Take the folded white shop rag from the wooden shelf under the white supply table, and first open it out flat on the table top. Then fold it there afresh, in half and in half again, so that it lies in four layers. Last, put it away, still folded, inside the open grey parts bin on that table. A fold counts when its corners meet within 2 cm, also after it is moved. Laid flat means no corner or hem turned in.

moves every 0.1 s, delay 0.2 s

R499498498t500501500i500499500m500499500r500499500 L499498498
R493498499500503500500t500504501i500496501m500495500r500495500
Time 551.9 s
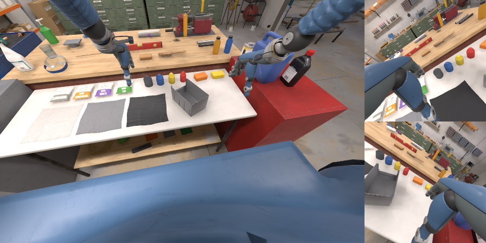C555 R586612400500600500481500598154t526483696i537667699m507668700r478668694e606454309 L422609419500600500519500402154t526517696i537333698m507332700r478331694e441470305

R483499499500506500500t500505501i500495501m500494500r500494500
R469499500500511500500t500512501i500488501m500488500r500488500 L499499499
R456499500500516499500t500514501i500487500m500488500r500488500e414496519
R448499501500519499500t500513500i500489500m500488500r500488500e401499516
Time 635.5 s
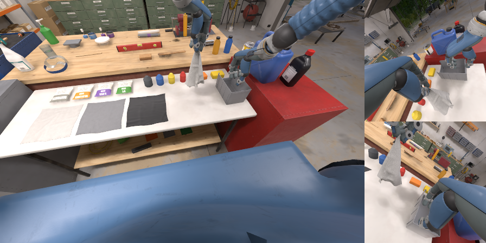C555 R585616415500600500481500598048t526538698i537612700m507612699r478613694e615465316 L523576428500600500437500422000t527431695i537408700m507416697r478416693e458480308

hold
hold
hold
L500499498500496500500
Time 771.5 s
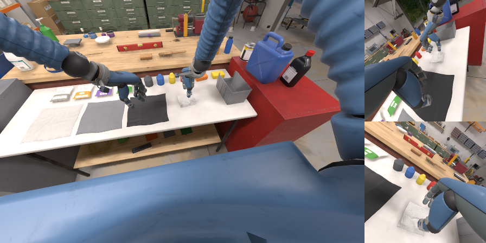C555 R512643420500600501482499598060t526532698i537618700m507618699r478619694e540482335 L437627377500600500444500417043t527459698i537391700m507391700r478390694e378477292

hold
R499506500500499500500
R497515502500498500500
R495528504501496500500
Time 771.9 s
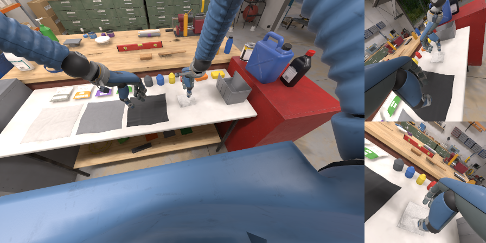C555 R512643420500600500481500598060t526532698i537618700m507618699r478619694e540482335 L437627377500600500444500417043t527459698i537391700m507391700r478390694e377477292

R494536506501495500500
R495535506
R497529503
R499520501
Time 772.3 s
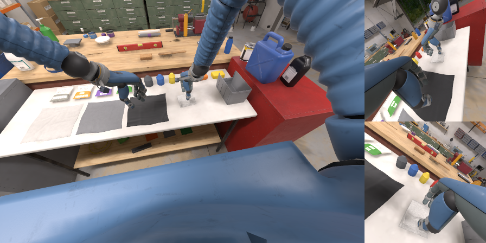C555 R510652422501600500477500597060t526532698i537618700m507618699r478619694e541489339 L437627377500600500444501417043t527459698i537391700m507391700r478390694e377477292

R500513499
R501507499501500501500
hold
hold
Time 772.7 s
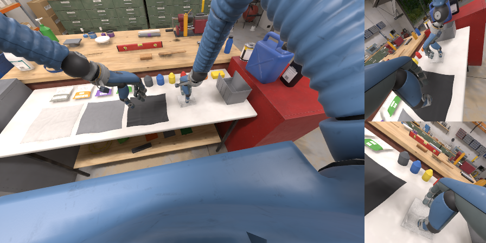C555 R509660423500600501476499597060t526532698i537618700m507618699r478619694e541496343 L437627377500600500444500417043t527459698i537391700m507391700r478390694e377476292

hold
R501503499
R501507500
hold
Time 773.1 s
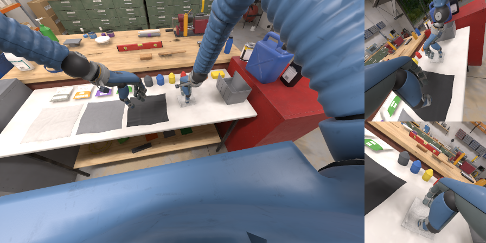C555 R509660423500600501476499597060t526532698i537618700m507618699r478619694e542497344 L437627377500600500444500417043t527459698i537391700m507391700r478390694e377477292

hold
hold
R501501499
hold
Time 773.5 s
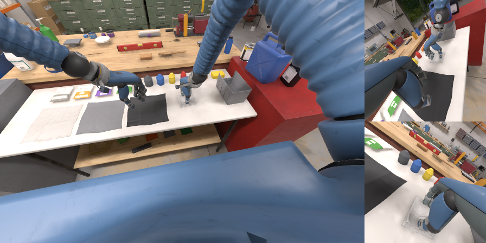C555 R509662423500600501476499597060t526531698i537618699m507618699r478619694e542499345 L437627377500600500444500417043t527459698i537391700m507391700r478390694e377477292

hold
Rt501501500
Rt500503500i500498500m500497500r500497500
Rt501506499m500499500r500494500
